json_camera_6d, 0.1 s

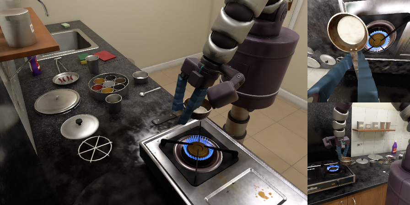R 90 53 696, -34 80 50, 59 59 -54, 16. Camera 1485, 0 -81 -59
{"arm": {"position": [0.090, 0.053, 0.696], "rotation": [0.731, -0.117, 0.673, 0.594, 0.595, -0.542], "gripper": 0.016}}

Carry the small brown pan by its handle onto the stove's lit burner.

{"arm": {"position": [0.098, 0.071, 0.672], "rotation": [0.623, -0.177, 0.762, 0.713, 0.529, -0.461], "gripper": 0.000}}
